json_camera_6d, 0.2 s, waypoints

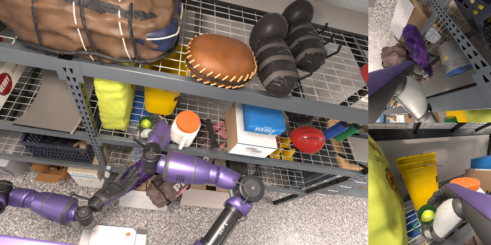R -221 8 1299, -56 -23 80, 74 -57 36, 66, tips 26 33 217, 41 125 219, 11 126 219, -17 75 98, -39 74 89. L -385 263 1362, 44 -89 15, -23 -27 -94, 168, tips 23 53 200, 37 -167 219, 7 -226 209, -26 -219 199, -56 -198 168. Camera 2442, 20 -50 -85
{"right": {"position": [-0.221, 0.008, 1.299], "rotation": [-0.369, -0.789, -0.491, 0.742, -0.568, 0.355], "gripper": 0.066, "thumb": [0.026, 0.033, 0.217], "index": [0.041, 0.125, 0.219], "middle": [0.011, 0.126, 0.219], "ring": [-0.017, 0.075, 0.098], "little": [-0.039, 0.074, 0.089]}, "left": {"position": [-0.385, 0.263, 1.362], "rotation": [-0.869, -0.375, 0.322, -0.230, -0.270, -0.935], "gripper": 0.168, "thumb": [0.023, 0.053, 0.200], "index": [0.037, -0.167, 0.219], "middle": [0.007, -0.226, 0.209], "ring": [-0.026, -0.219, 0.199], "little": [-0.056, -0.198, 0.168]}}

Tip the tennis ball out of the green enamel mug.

{"right": {"position": [-0.227, 0.048, 1.271], "rotation": [-0.538, -0.604, -0.587, 0.542, -0.782, 0.307], "gripper": 0.051, "thumb": [0.030, 0.066, 0.210], "index": [0.039, 0.110, 0.216], "middle": [0.010, 0.109, 0.214], "ring": [-0.018, 0.076, 0.097], "little": [-0.038, 0.073, 0.089]}, "left": {"position": [-0.385, 0.263, 1.362], "rotation": [-0.867, -0.381, 0.321, -0.230, -0.266, -0.936], "gripper": 0.168, "thumb": [0.023, 0.053, 0.199], "index": [0.037, -0.167, 0.219], "middle": [0.007, -0.226, 0.209], "ring": [-0.026, -0.218, 0.199], "little": [-0.056, -0.198, 0.169]}}
